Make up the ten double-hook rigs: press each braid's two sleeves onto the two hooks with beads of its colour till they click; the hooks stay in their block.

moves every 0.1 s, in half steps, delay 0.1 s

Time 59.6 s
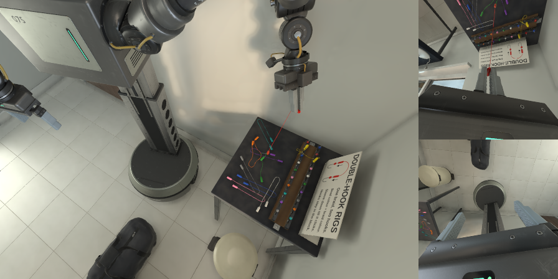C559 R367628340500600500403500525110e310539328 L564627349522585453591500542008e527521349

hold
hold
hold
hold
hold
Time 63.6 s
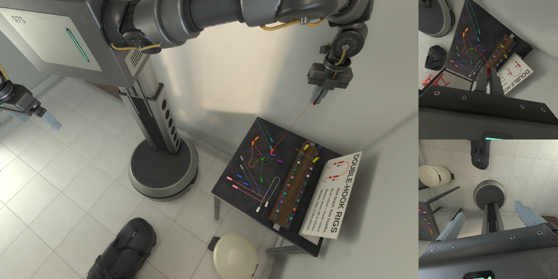C559 R367628340500600500403500525110e310539328 L589641369498599490597500475008e540543350

L506570499
L506580494501502498500
L509576494507510497500
L512566493513520494500
L513554492519530493500
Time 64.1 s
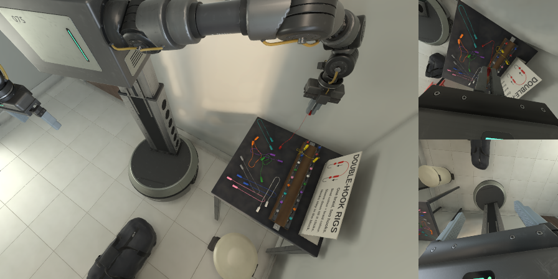C559 R367628340500600500403500525110e310539328 L591658369498600494595500469008e544553351

L510544492521534490500
L512538493522536488500
L512538493520536487500
L514538493519536486500e490522465
L516540491519534486500e488524463
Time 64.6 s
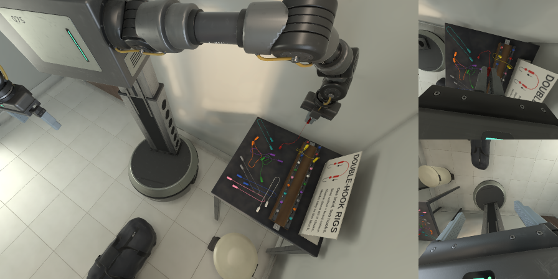C559 R367628340500600500403500525110e310539328 L594669367507599511582501443008e542559344

L517540489518534483500e492520473
L517538489517536482500e496514485
L517536489515536481500e499510494
L518536491515536481500e503514502
L518536488515536481500e507520507
